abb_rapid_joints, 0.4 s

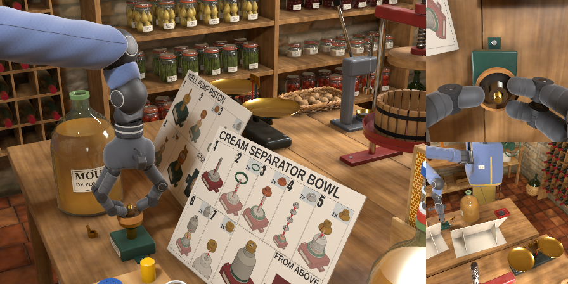R joints 129 51 -137 105 -74 20 -56, 715 -450 97, -6 -3 -100, -97 -22 7, 24, tips 0 -26 159, 15 21 160, -15 21 160. Torso joints 518. Base. Camera 699 -1612 729, 16 91 -38, 98 -18 -2
MoveAbsJ [129.3,50.5,-136.8,105.1,-73.7,20.2,-55.8], vmax, fine, tool0;
g_MoveTo 24.3;
Set_thumb [0.0,-25.7,158.6];
Set_index [15.2,20.8,160.0];
Set_middle [-15.2,21.5,160.2];
Set_torso [518.2];
Set_base [0.0,0.0,0.0];

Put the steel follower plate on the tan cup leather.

MoveAbsJ [129.9,50.4,-137.0,105.0,-73.9,20.7,-56.0], vmax, fine, tool0;
g_MoveTo 30.2;
Set_thumb [0.0,-28.1,159.6];
Set_index [15.2,24.7,159.9];
Set_middle [-15.2,24.8,160.7];
